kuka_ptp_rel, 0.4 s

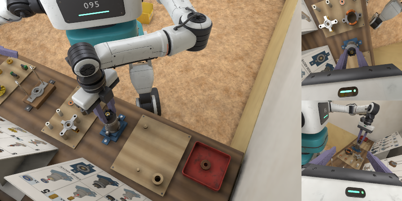R joints -21 60 53 118 -42 91 -57, 304 -285 224, 20 91 -36, 98 -17 11, 128. L joints 97 11 -82 85 -84 101 -58, 450 0 113, 0 1 -100, -72 69 0, 33. Torso joints 253. Camera 842 119 788, -53 3 -85, 14 99 -6

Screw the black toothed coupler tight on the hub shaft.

L: PTP_REL {A1 -1.14, A2 0.21, A3 1.45, A4 0.24, A5 -1.07, A6 0.69, A7 -47.23}
L: GRIP(0.2)
